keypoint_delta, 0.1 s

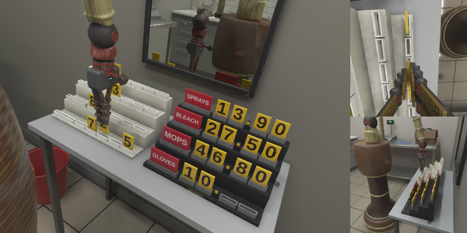R -185 430 707, 0 100 1, -51 1 -86, 5. Base. Camera 1272, 7 49 87, 99 -13 0

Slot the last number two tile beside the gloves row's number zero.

R516462491498500495503500503
